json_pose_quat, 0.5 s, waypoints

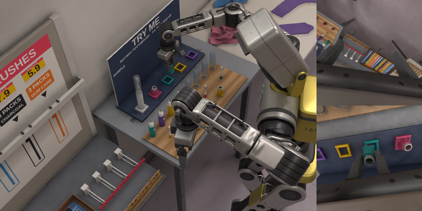R 535 -298 120, -1 0 -100, 29 96 0, 27. L 292 340 476, 0 0 -100, 0 100 0, 110. Base. Camera 114 1000 1514, 23 -59 -77, -96 -27 -8
{"right": {"position": [0.535, -0.298, 0.120], "rotation": [0.005, -0.148, -0.989, 0.000], "gripper": 0.027}, "left": {"position": [0.292, 0.340, 0.476], "rotation": [0.001, 0.000, 1.000, 0.000], "gripper": 0.110}, "base": [0.000, 0.000, 0.000]}

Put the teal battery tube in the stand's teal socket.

{"right": {"position": [0.551, -0.298, 0.078], "rotation": [0.000, -0.138, -0.990, 0.000], "gripper": 0.023}, "left": {"position": [0.292, 0.341, 0.476]}}
